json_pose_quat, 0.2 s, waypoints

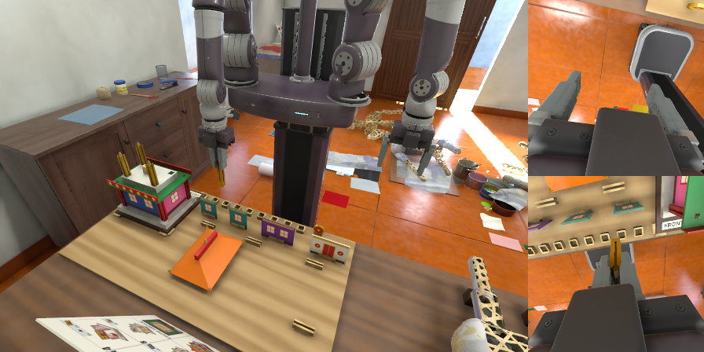R 321 -127 942, 0 1 -100, 0 -100 -1, 15. L 165 375 983, 1 1 -100, 0 -100 -1, 94. Base. Camera 893 280 1384, -75 -33 -58, -41 91 1
{"right": {"position": [0.321, -0.127, 0.942], "rotation": [0.007, -1.000, 0.002, -0.002], "gripper": 0.015}, "left": {"position": [0.165, 0.375, 0.983], "rotation": [0.003, -1.000, 0.001, -0.004], "gripper": 0.094}, "base": [0.000, 0.000, 0.000]}

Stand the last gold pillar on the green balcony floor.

{"right": {"position": [0.336, -0.179, 0.974], "rotation": [0.000, -1.000, 0.003, -0.001], "gripper": 0.000}}
